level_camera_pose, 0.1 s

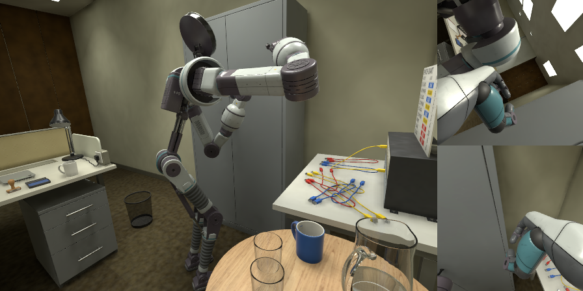R 365 -25 1356, -26 81 52, 88 -2 47, 7, tips 24 39 133, 26 77 135, 9 54 93. L -4 -25 1620, -23 -18 96, 97 -1 24, 7, tips 24 -39 133, 26 -78 136, 9 -54 93. Base. Camera 1251, -2 24 97, 100 7 0
R591494589474581552588498547007t500500500i500500500m500500500 L499494655477482596597499524007t500500500i500500500m500500500 B500500500

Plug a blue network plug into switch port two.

R593494590475581553589498545007t500499500i500501500 Li500500499m500500499
